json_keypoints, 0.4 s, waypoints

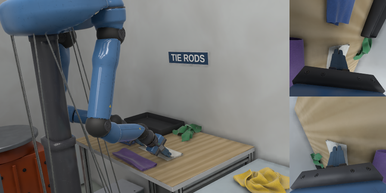R 367 -161 889, 68 0 -73, -73 0 -68, 2. L 379 72 889, 69 -1 -73, 73 0 69, 2. Base. Camera -647 -1380 1544, 58 78 -22, 79 -61 -9
{"right": {"points": [284.6, -160.7, 976.6, 374.8, -161.3, 896.7, 358.5, -161.3, 881.5]}, "left": {"points": [296.4, 72.7, 976.3, 386.8, 71.7, 896.6, 370.6, 71.8, 881.3]}, "base": [0.0, 0.0, 0.000]}

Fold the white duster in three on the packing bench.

{"right": {"points": [273.9, -160.8, 967.1, 366.2, -161.2, 889.8, 352.1, -161.1, 875.6]}, "left": {"points": [286.6, 72.4, 968.0, 378.4, 71.6, 890.1, 364.3, 71.7, 876.0]}, "base": [0.1, 0.0, 0.000]}
